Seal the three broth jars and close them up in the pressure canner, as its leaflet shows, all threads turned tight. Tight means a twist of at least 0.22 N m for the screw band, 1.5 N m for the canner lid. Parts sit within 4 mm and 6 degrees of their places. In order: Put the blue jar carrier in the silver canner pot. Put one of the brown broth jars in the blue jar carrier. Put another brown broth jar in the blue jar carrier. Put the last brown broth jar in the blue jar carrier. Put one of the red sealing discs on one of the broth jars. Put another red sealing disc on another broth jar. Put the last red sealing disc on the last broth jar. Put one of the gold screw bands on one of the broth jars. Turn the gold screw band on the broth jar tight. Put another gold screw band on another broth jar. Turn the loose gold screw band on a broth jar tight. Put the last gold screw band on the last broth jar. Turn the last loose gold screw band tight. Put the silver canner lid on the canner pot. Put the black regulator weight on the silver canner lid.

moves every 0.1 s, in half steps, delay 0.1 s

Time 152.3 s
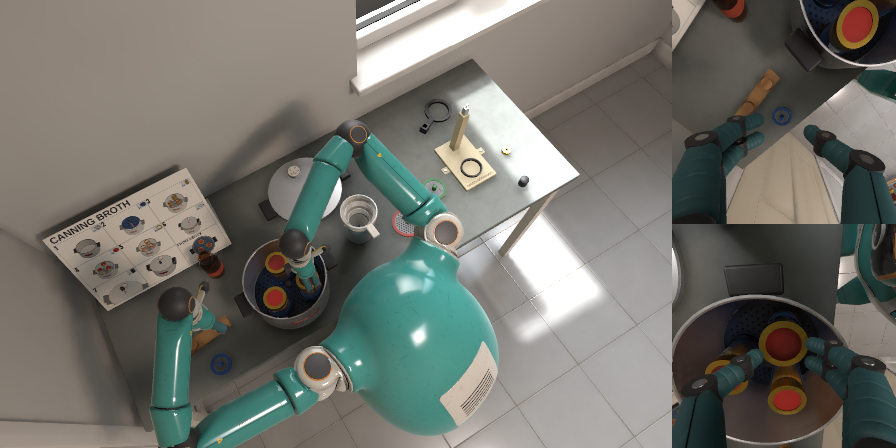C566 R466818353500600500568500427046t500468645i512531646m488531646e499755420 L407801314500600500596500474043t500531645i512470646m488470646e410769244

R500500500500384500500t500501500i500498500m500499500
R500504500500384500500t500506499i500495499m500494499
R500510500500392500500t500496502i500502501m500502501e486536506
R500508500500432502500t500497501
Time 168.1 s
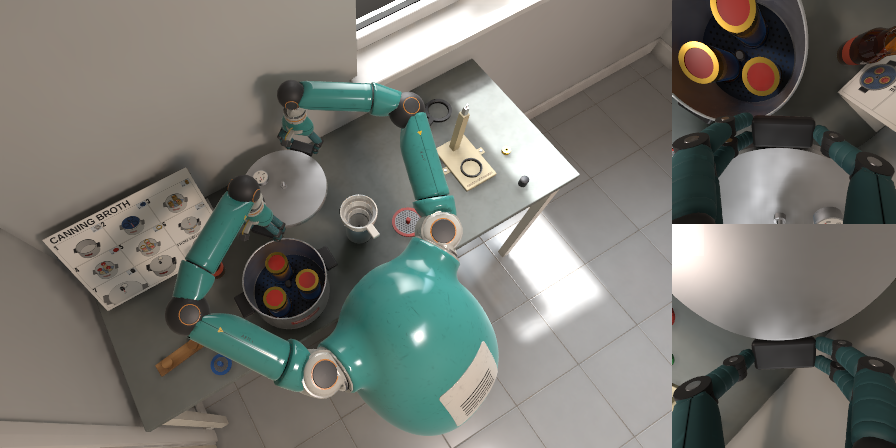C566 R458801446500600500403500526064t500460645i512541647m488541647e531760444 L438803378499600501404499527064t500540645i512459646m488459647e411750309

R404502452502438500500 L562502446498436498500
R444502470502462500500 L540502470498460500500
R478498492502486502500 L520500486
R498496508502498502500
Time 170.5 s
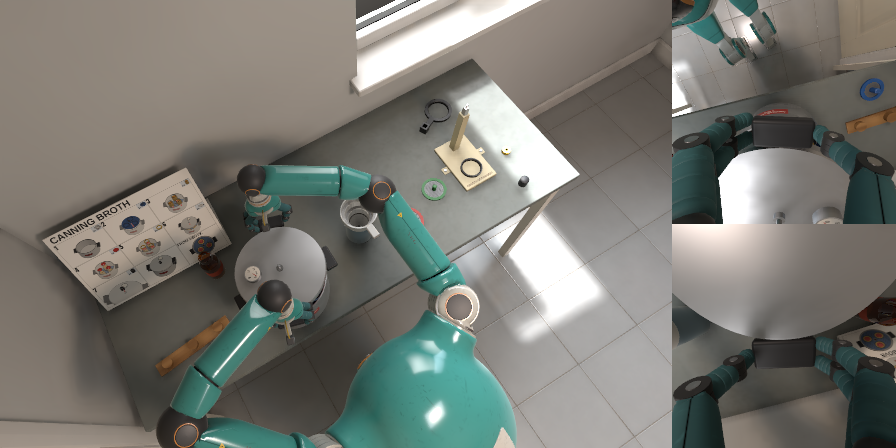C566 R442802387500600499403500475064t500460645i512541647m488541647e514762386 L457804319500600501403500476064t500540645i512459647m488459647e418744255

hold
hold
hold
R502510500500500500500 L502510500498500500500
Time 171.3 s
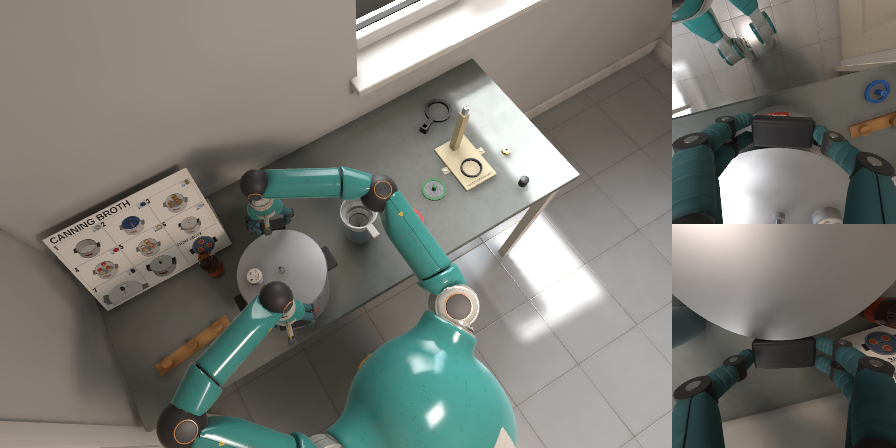C566 R442808387500600500403500475064t500460645i512541647m488541647e515764387 L458809319500600500403500476064t500540645i512459647m488459647e417745256

hold
hold
hold
hold
R500510498 L500512498
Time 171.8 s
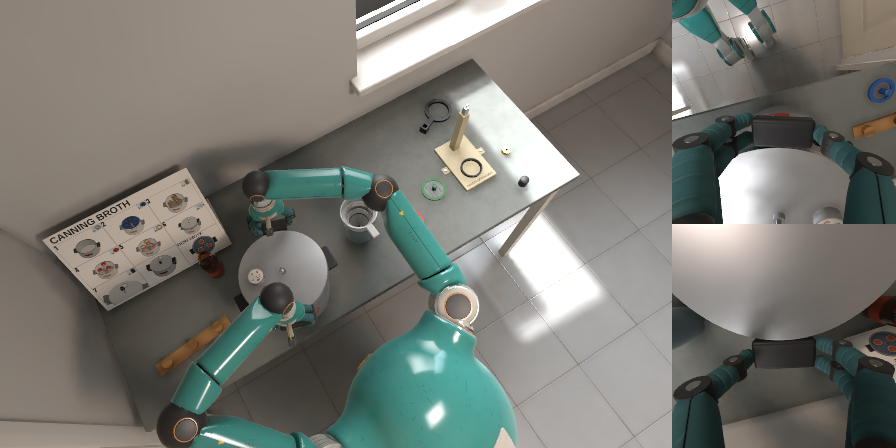C566 R443809387500600500403500476064t500460645i512541647m488541647e516766389 L458811319500600500403501477064t500540645i512459647m488459647e417747256

R500524496 L500524496
R500528496500500500500 L498528496
R500522498 L500522498
R500518498 L500518498
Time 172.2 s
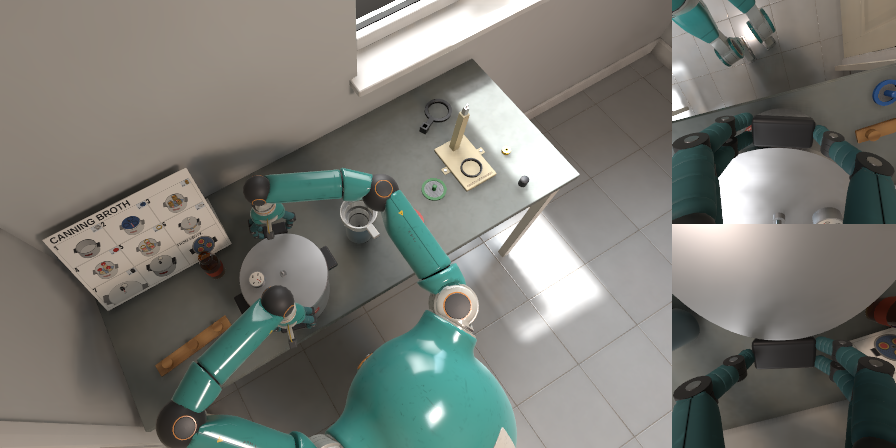C566 R442815386500600500403500476064t500460645i512541647m488541647e516769390 L457817318500600500403500477064t500540645i512459647m488459647e416749257

R500516500 L500518498
R500514500 L500516500
R502514500 L502514500
R502512500 L502510500
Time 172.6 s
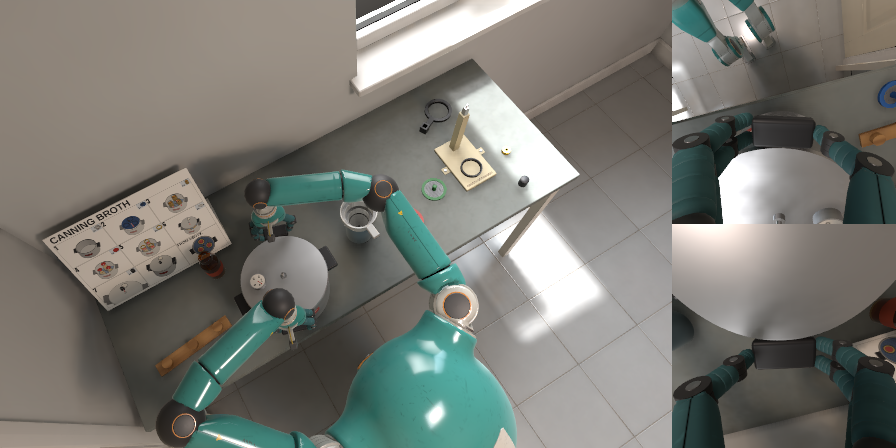C566 R442818386500600500403500476064t500460645i512541647m488541647e516770390 L457820318500600501403500477064t500540645i512459646m488459647e415750258

hold
L500508500498500500500
hold
R504512500 L498508500498502500500
R512512502500510498500e512498506 L488510498498510500500
R526512504500520498500e524498514 L476510496498520502500
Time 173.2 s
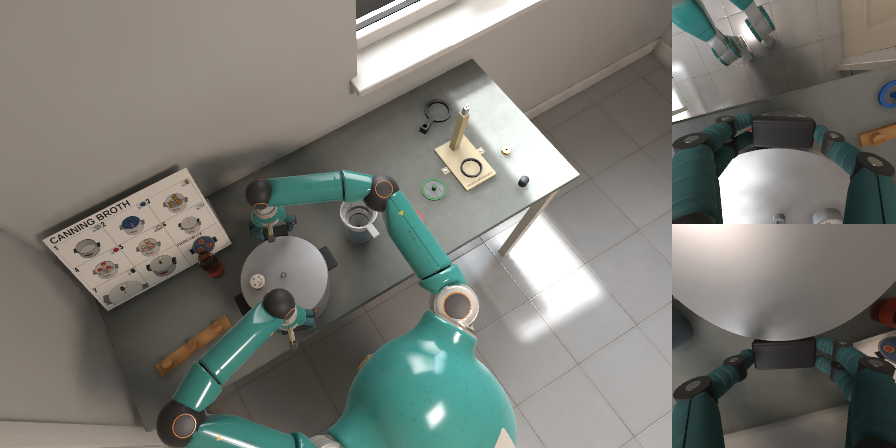C566 R443818386499600500403499477064t500460645i512541646m488541646e517770391 L457820318500600500402500478064t500540645i512459646m488459646e414751257

R542514504498532498500e540496522 L460512496500532502500
R552516502498542498500e554496526 L448512498500544500500
R560516496498548498500e556496526 L440514504498550500500
R562518492498550498500e556498524 L438514510498552500500
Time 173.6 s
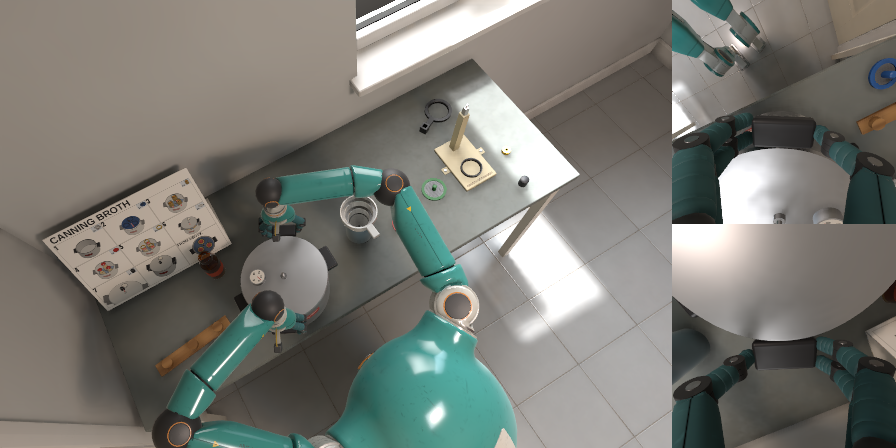C566 R452818387499600500400499503064t500460645i512541646m488541646e527768396 L448820317500600501400500504064t500540645i512459646m488459646e411755252

R562520484498550498500e556496520 L440516516498552500500
R562520478498552498500e552494516 L442518522500552502500
R560522472498552498500 L444518530500552500500
R556522468498550498500 L448520534500552500500
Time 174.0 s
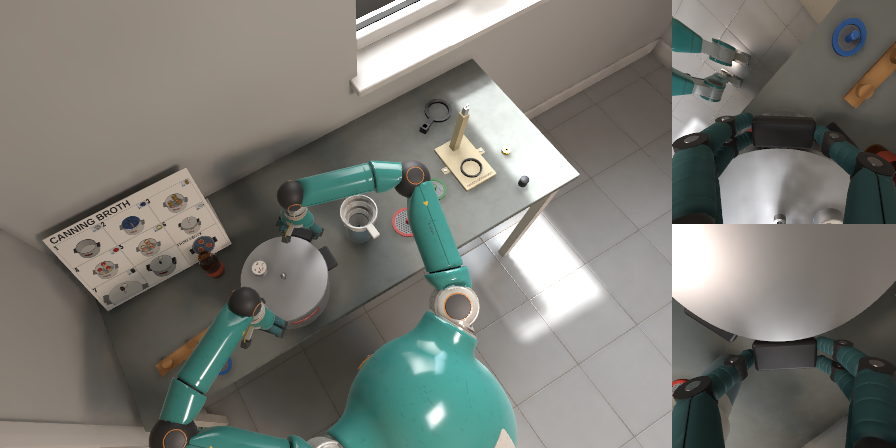C566 R464818384498600501408498540064t500461645i512542646m488542646e539765399 L435820320500600500409500541064t500540645i512459646m488460646e409760251

R550522464496550496500 L452520540500552500500e498518526
R546520460496548496500 L458518542500548500500
R538520462498540498500 L468518540500542500500
R530520464496534498500 L476518538500538500500
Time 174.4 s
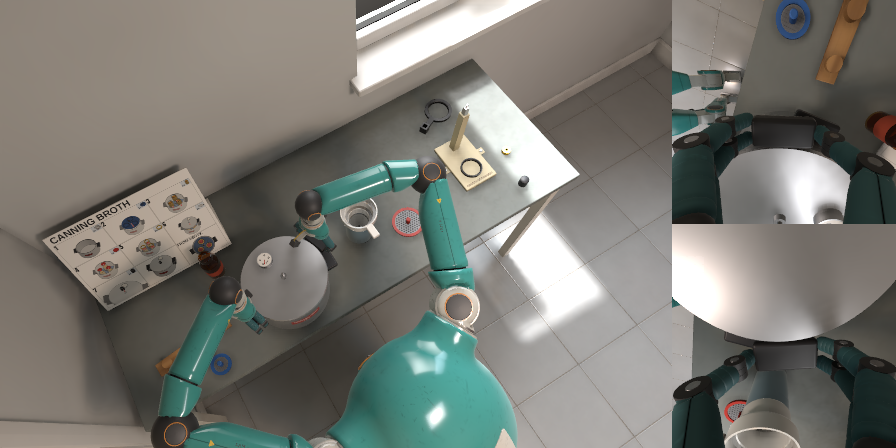C566 R475819377499600501428498570064t500461645i512542646m488542646e547764400 L424821327500600500428500570064t500540645i512459646m488459646e408762255

R524520468496530496500 L482518534500532500500
R518518470496526496500 L486518532500526500500
R516518472496522496500 L490518528500524500500
R512518476496518498500e500496498 L494516526500520500500
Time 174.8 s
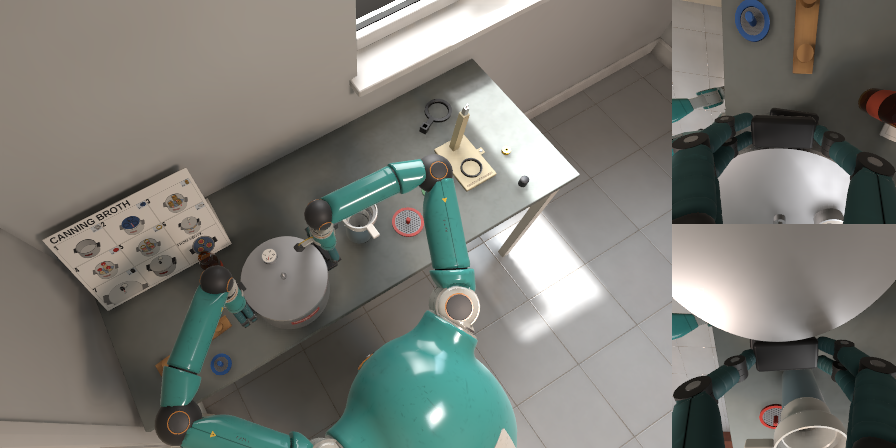C566 R479819372499600501443498582064t500462645i512543646m488543646e548763400 L420821332500600500443500582064t500540645i512459646m488459646e409764259

R508518484e498496498 L500516518500512500500
R504518490496504496500
hold
hold
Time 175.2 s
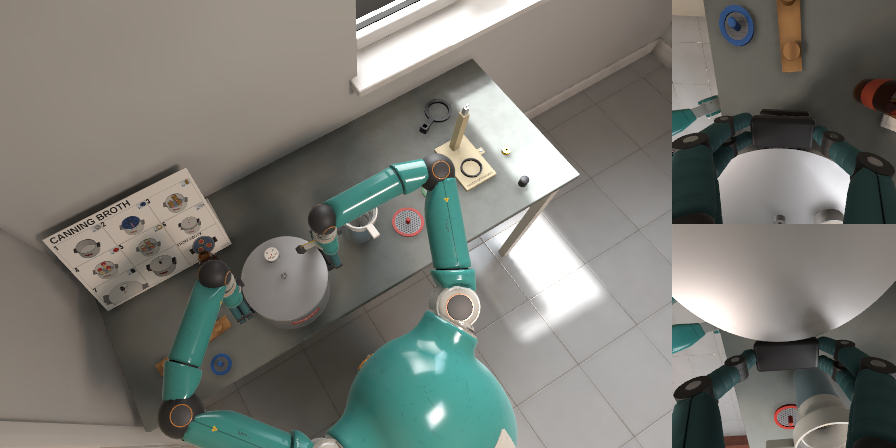C566 R480819370499600501450498586064t500462645i512543646m488544646e549761399 L418821335499600499450500587064t500539645i512458646m488459646e409764262

R500510498496498498500t500512498i500488499m500488499 L502508504502500498500t500487498i500511499m500511499
R500500500496496498500t500499500i500499500m500499500 L500500500502496498500t500499500i500500501m500500501
R500498500t500499500i500501500m500501500 L500498500t500501500i500499500m500499500
Rt500498500i500503500m500503500 Lt500503500i500497500m500498500
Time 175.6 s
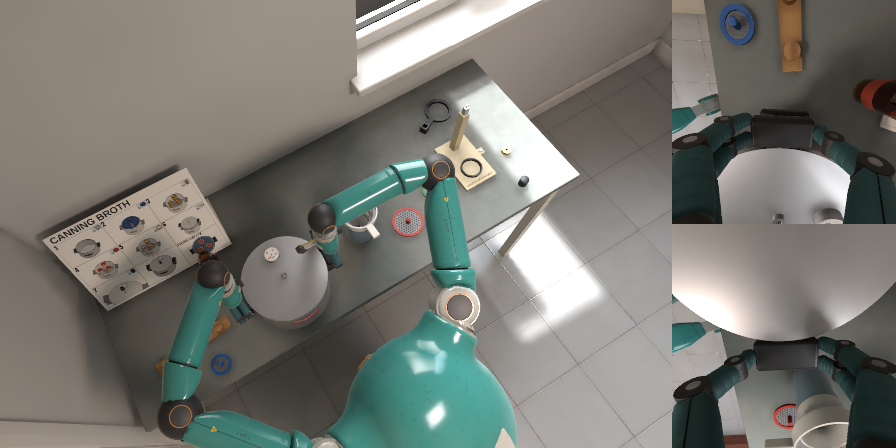C566 R480819370499600500448499586066t500460645i512544646m488544646e549762400 L418821334500600500448500586067t500541645i512457647m488457647e409764261

Rt500498500i500504500m500504500 L502500500t500503500i500497500m500497500
R502498500t500493500i500504500m500505500 L502498500t500508500i500494500m500494500
R500480500m500503500 L500480500i500496500m500495500
R500456500i500499500m500499500 L500456500i500498500m500498500
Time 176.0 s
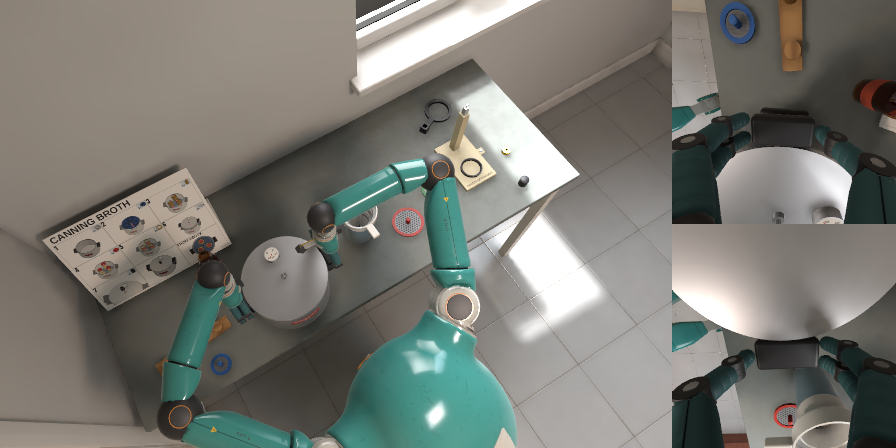C566 R481818370500600500448500586075t500456645i512548646m488548646e550761399 L419820334500600500449500586076t500546645i512453647m488453647e409764261

R502432502 L500428498t500502500
R508420506 L498412492
R532428514 L498422468
R560450526 L494442440e500470446
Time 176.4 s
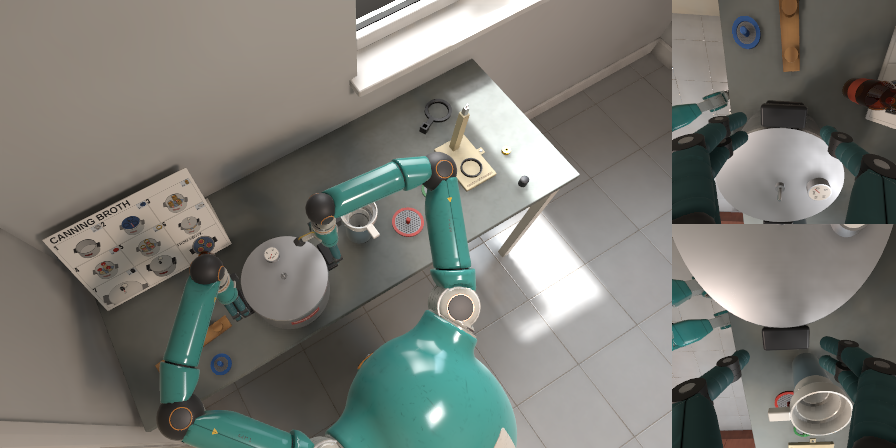C566 R482803371499600499448500585077t500453645i512547646m488547646e553757398 L418804333500600500448500586081t500549645i512452647m488452647e411757259

R588476540502500498500e592504502 L490468406
R608494550e614516500 L488488382498502502500
R614506552e622528494 L486502372
R616512554 L486508370500502500500
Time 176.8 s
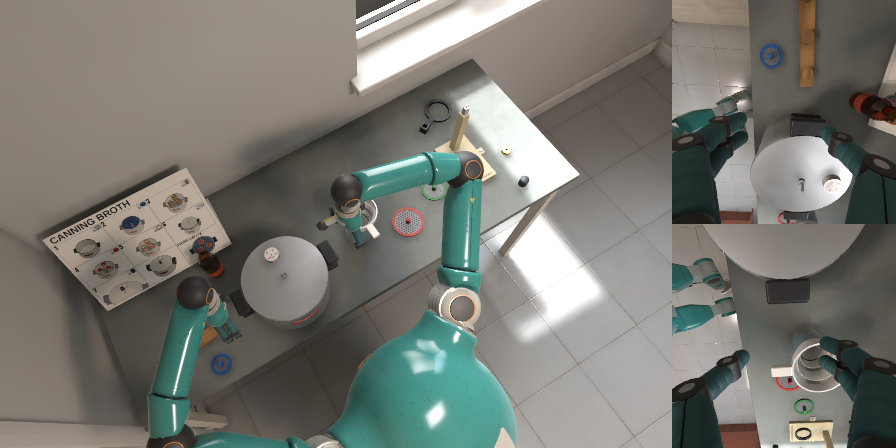C566 R502798380499600500448499585077t500453645i512547646m488547646e576760397 L416798312499600500449499586081t500549645i512452647m488452647e409756236

R616514554 L486510368
R616512554500502498500 L488510370498502500500
R618512554 L488510378
R616512554 L488508388498502498500
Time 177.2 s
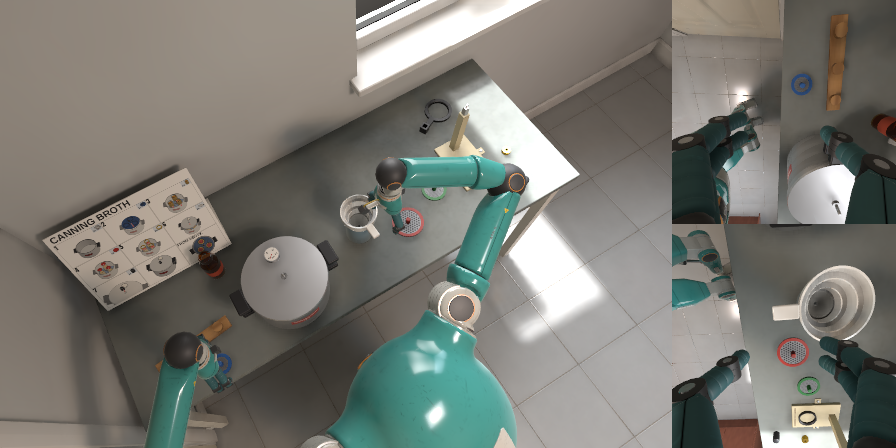C566 R528801391499600500449500586077t500453645i512547646m488547646e601769390 L414800284499600501450499587081t500549645i512452647m488452647e412762209

R616512554 L492506414498502498500
R616514554 L494506444
R616514556 L496504474
R616514554e560498428
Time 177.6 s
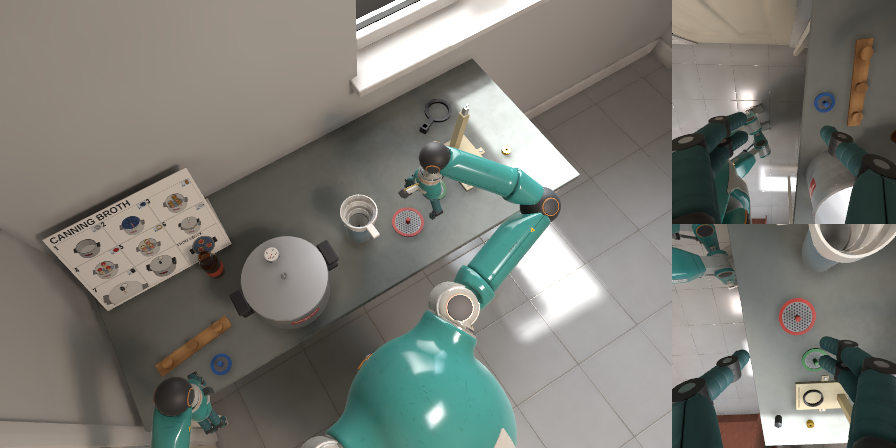C566 R553804403499600499449500586077t500453645i512547646m488547646e619776377 L412801267500600500451500587081t500549645i512452647m488452647e417766196

R616514554e550468420 L500500500
R616512554502502498500e538468428
R616510554
R616510554
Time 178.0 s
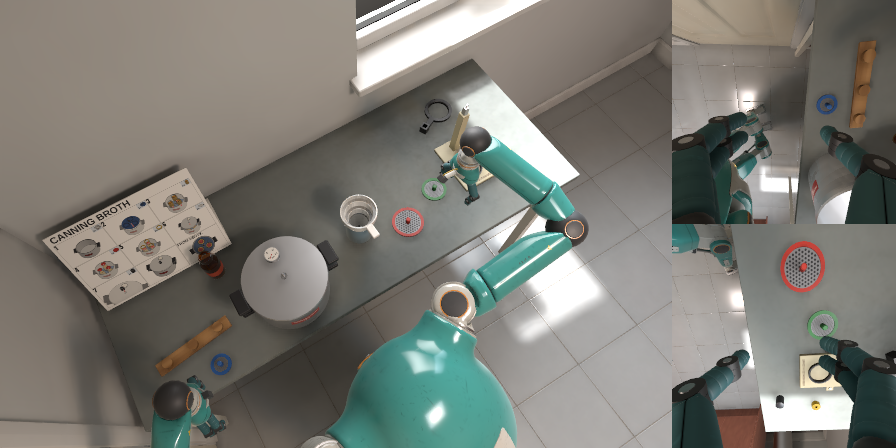C566 R579807414499600499450500586077t500453645i512547646m488547646e628771362 L412801267500600500451500587081t500549645i512452647m488452647e417765196

R618512554
R618514554502500498500
R616516554e502508500
R614522554e496510514
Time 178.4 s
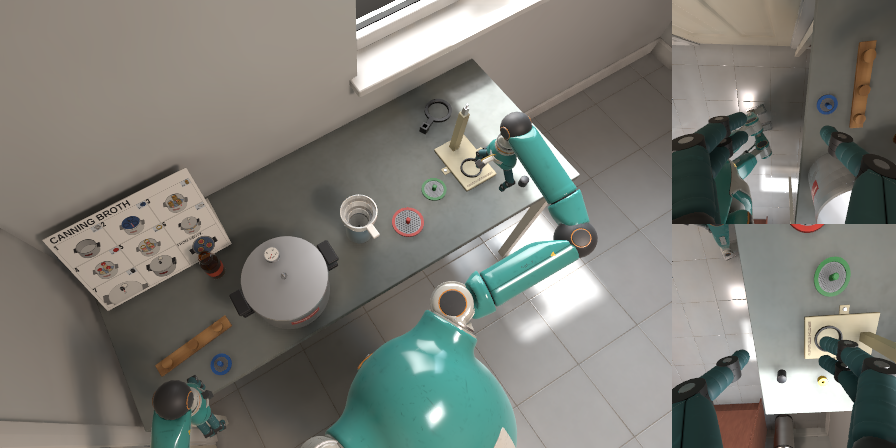C566 R601809425499600500450500587077t500453645i512547646m488547646e629771359 L412801267500600500451500587081t500549645i512452647m488452647e417765196

R610534552500500498500e492508522
R604548548e488506528
R586566542e490514526
R564580532e494524522
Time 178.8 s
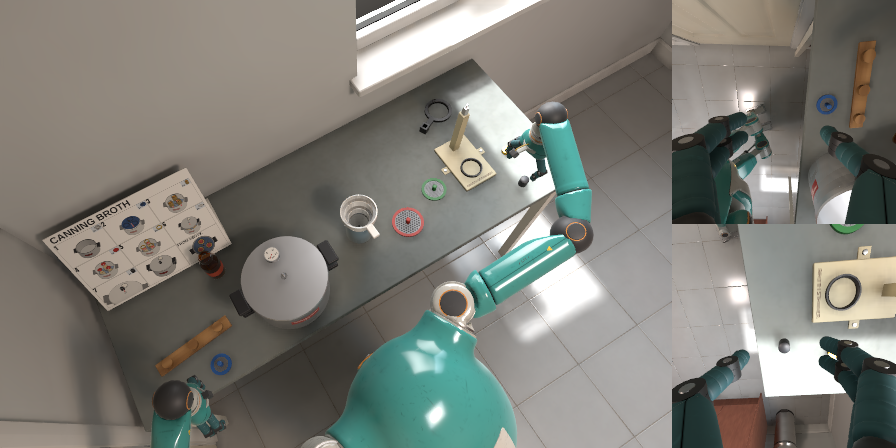C566 R628818436499600499450500587077t500453645i512547646m488547646e627774364 L412801267500600500451500587081t500549645i512452647m488452647e417766196

R536576520
R512560510
R500532504
R498510502
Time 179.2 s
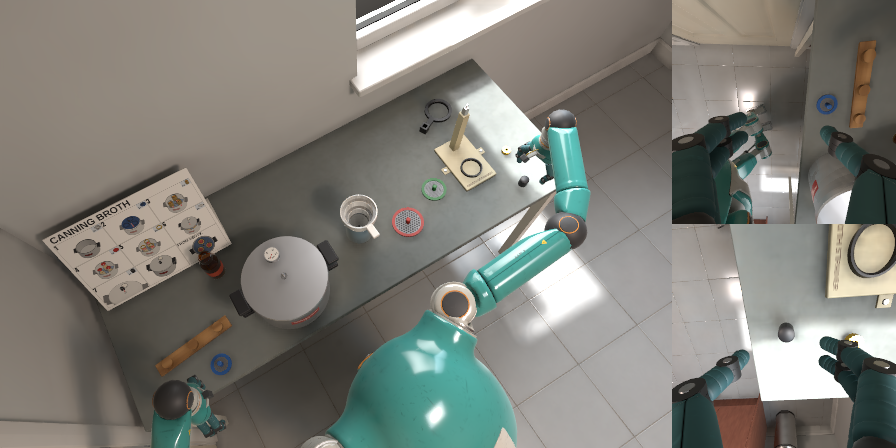C566 R635833440499600499450500587077t500453645i512547646m488547646e627778366 L412801267500600500451500587081t500549645i512452647m488452647e417765196

hold
hold
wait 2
R498522500t500505500i500495500m500495500
R496544502t500513500i500487500m500487500
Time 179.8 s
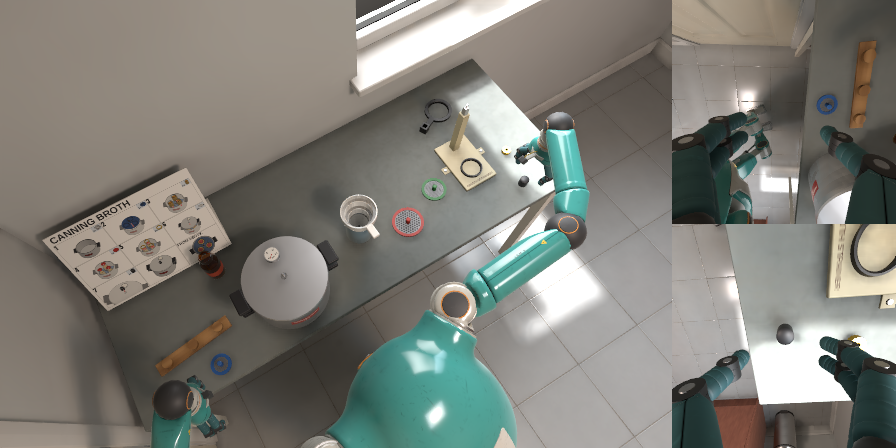C566 R635834440500600500450500587077t500453645i512547646m488547646e627778366 L412801267500600500451500587081t500549645i512452647m488452647e417765196

R496554502
R496554500t500507501i500493501m500493501
R500548500t500506500i500495500m500495500
R500538500t500502500
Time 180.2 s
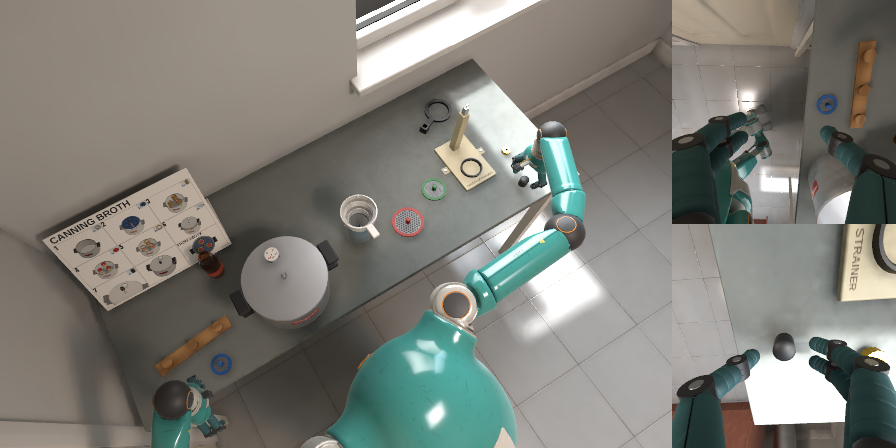C566 R634845440500600500450500587054t500465645i512535647m488535647e627780366 L412801267500600500451500587081t500549645i512452647m488452647e417765196

R500522500t500506499i500495499m500495499
Rt500514497i500489498m500489498
Rt500503500i500498500m500498500
Rt500496501i500501501m500501501
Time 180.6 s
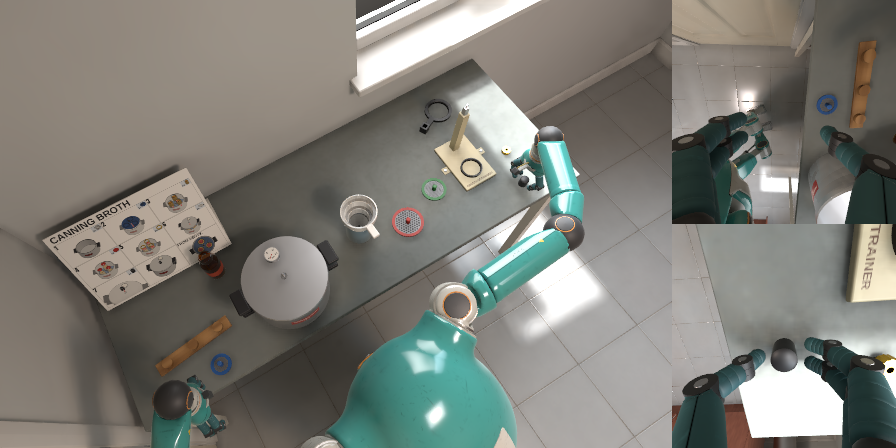C566 R634849440500600500450500587037t500474644i512528645m488528645e627782366 L412801267500600500451500587081t500549645i512452647m488452647e417765196

Rt500500502i500499501m500499501
Ri500496501m500496501
Rt500504500i500495500m500495500
Rt500505500i500495500m500495500
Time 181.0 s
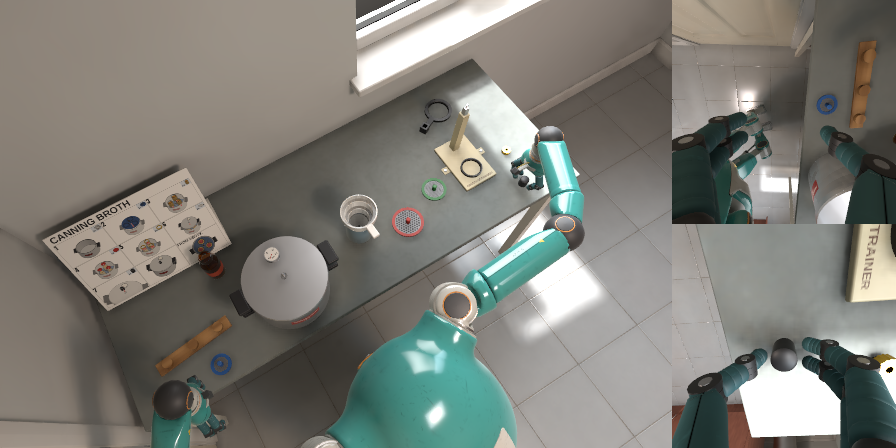C566 R634849440500600500450500587035t500474645i512526647m488526647e627782366 L412801267500600500451500587081t500549645i512452647m488452647e417765196

Rt500505500i500495500m500495500
Ri500495500m500495500
Rt500505500i500495500m500495500
Rt500505500i500495500m500495500
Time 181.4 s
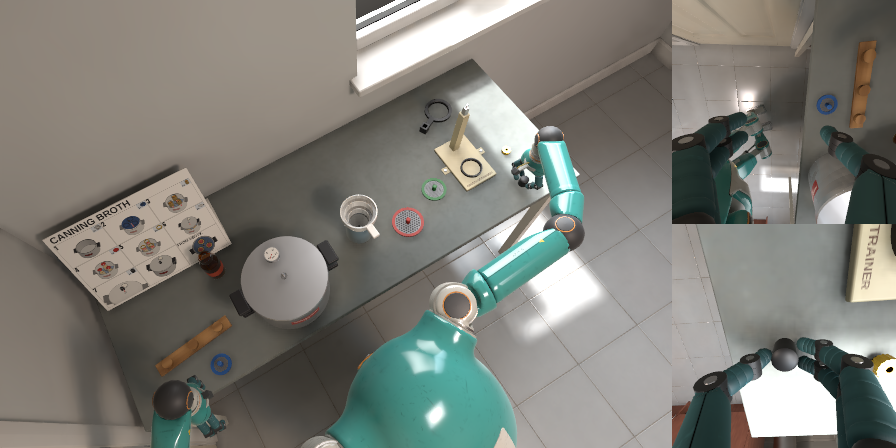C566 R634849440500600500450500587025t500479646i512521647m488521647e627782366 L412801267500600500451500587081t500549645i512452647m488452647e417765196

Rt500505500i500495500m500495500
Rt500499500i500495500m500499500
Rt500505498i500497499m500496499
Rt500510496i500494497m500493497
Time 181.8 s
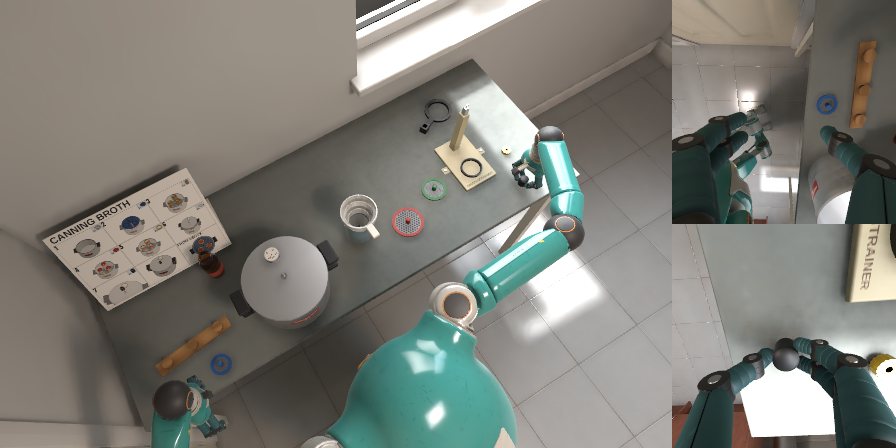C566 R634849440500600500450500587022t500480646i512518647m488519647e627781366 L412801267500600500451500587081t500549645i512452647m488452647e417765196

R500498500t500513495i500493497m500491497
R500486500t500510497i500495498m500493498
R498470500i500494498m500492498
R494448498
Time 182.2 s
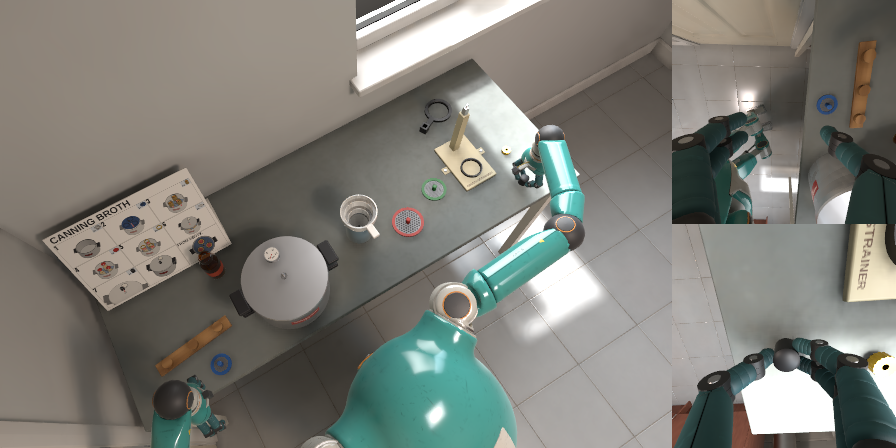C566 R634846440499600500450500587019t500482645i512517646m488519647e627781366 L412801267500600500451500587081t500549645i512452647m488452647e417765196

R486428494t500510496i500493498m500491497
R464414482t500512495i500492497m500490496
R440410472t500513495i500491497m500489496e510482474
R418422462
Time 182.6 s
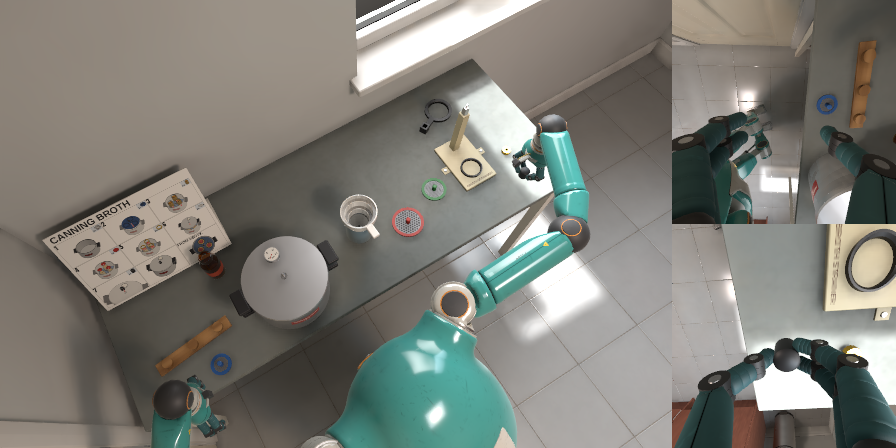C566 R627828437500600500450500587018t500482645i512517646m488518647e629776362 L412801267500600500451500587081t500549645i512452647m488452647e417765196

R402440456
R396456450
R392466448498502502500
R390472448e500498498
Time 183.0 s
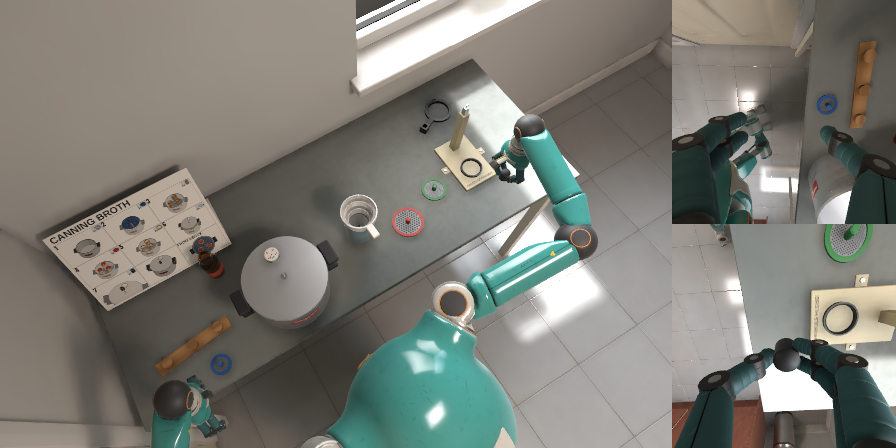C566 R605817426501600500450500587018t500483645i512517646m488518647e630773357 L412801267500600500451500587081t500549645i512452647m488452647e417765196

R388474448500502502500e496502510
R386474448e490498518
R386474448e484492528
R386476448e478492538
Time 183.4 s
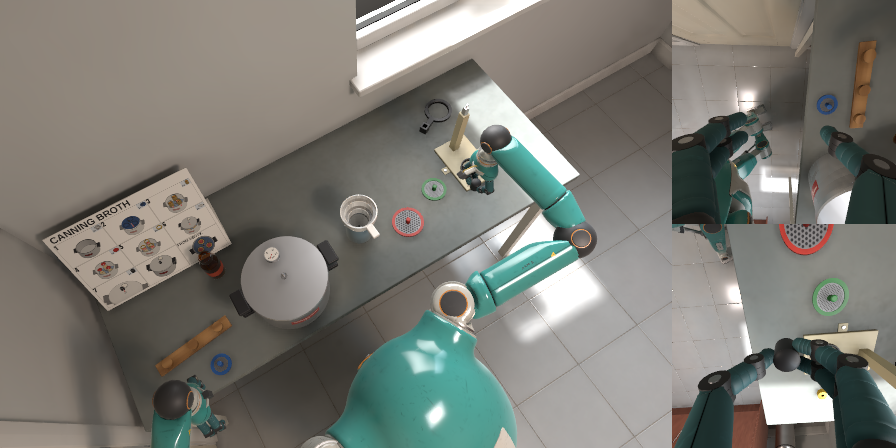C566 R581811415501600501451500587018t500483645i512517646m488518647e628772361 L412801267500600500451500587081t500549645i512452647m488452647e417766196

R386474448498502504500e470490546
R388476448e462492554
R388474446e452492564
R388474446
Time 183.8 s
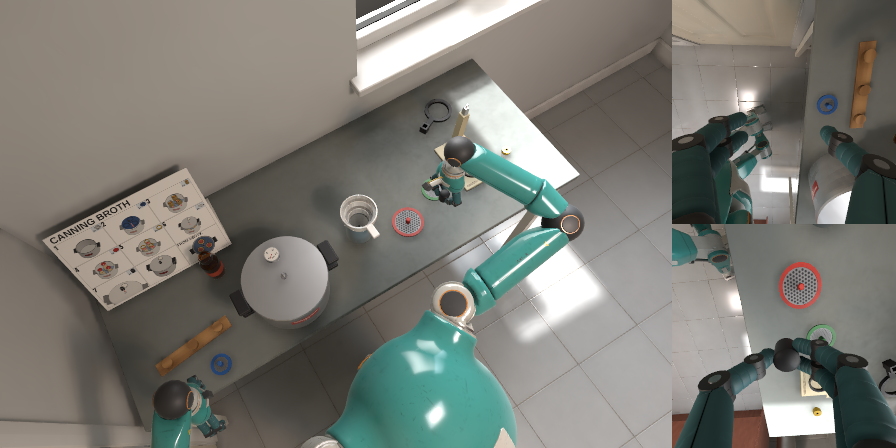C566 R560806405500600501452500588018t500483645i512517646m488518647e623771369 L412801267500600500451500587081t500549645i512452647m488452647e417766196

R388474448498502502500
R388476448
R388474448
R390474448
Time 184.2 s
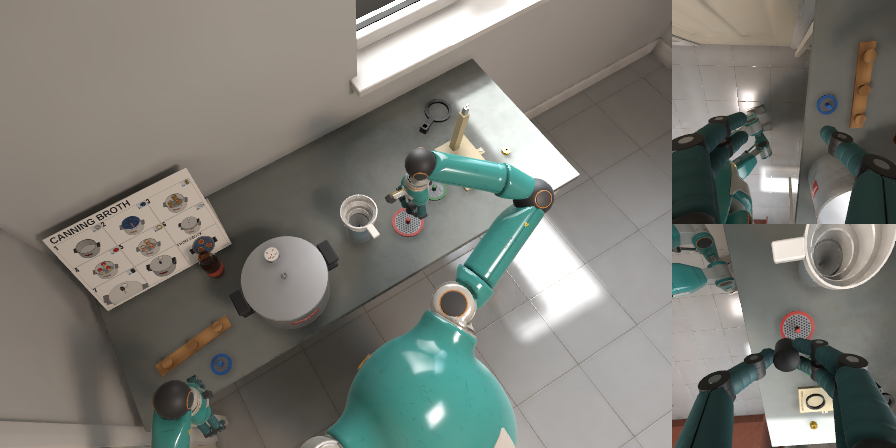C566 R533800392500600501453500588018t500483645i512517646m488518647e602768389 L412801267500600500451500587081t500549645i512452647m488452647e417765196

R390474446
R390474446498502502500e372488548
R390474448e372482532
R390474448e368480518
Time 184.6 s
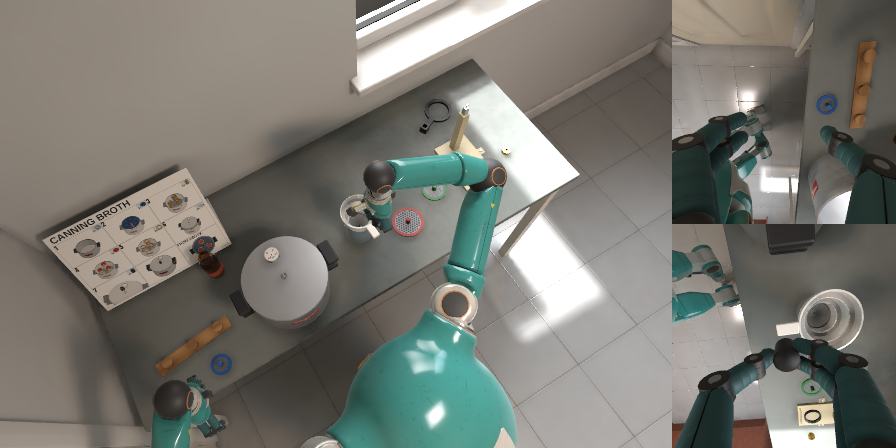C566 R509794381500600500453500588018t500483645i512517646m488518647e575766400 L412801267500600500451500587081t500549645i512452647m488452647e417765196

R390474448e376466500
R392474448e390454484
R392474448500502502500e394450472
R392478448e398452462
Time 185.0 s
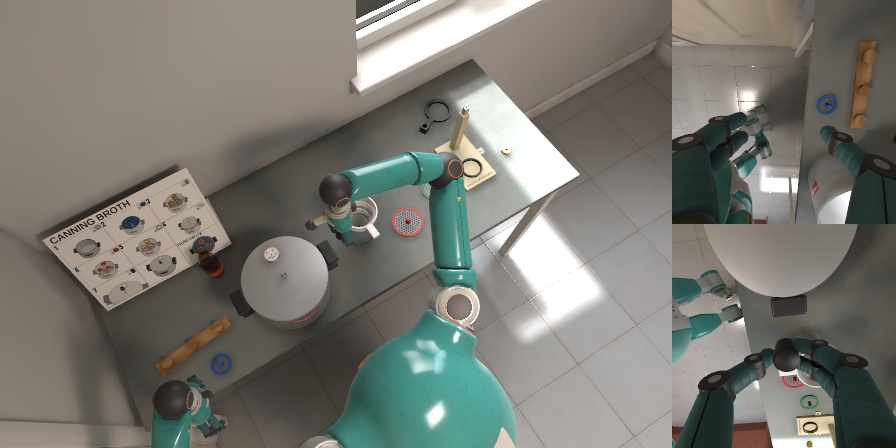C566 R488789371500600500454500589018t500483645i512517646m488518647e555760399 L412801267500600500451500587081t500549645i512452647m488452647e417765196

R392484450e400462456
R396498452e402482458
R404514454e410494460
R420538462
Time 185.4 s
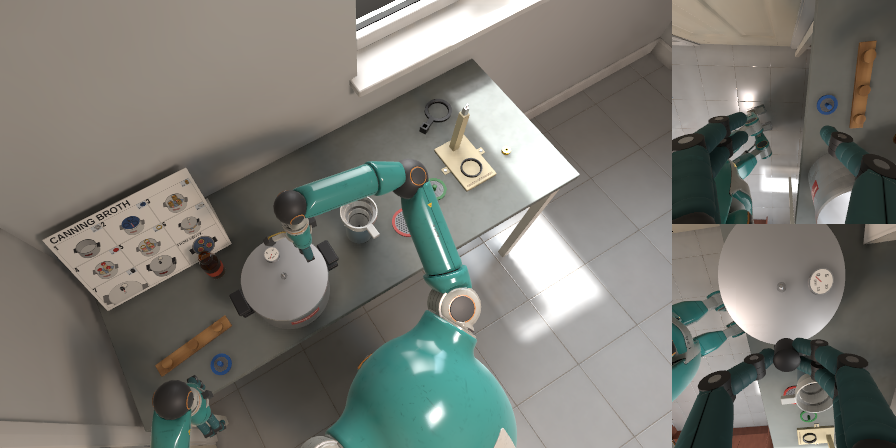C566 R465787360500600500454500589018t500483645i512517646m488518647e532752390 L412801267500600500451500587081t500549645i512452647m488452647e417766196

R440558470
R466562484
R486552494
R498530500
